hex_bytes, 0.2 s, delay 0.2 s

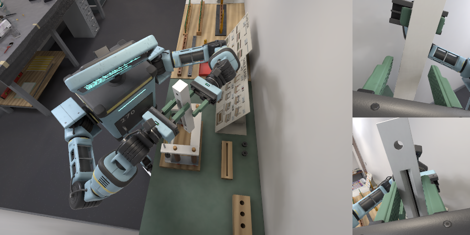R -29 492 353, 69 -9 72, 72 0 -69, 32. L -8 554 375, -69 9 -72, -72 0 70, 55. Base. Camera 1084, -8 85 52, 100 9 0

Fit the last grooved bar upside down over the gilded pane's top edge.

800800800800800800FFF80080080080080080080A800800800
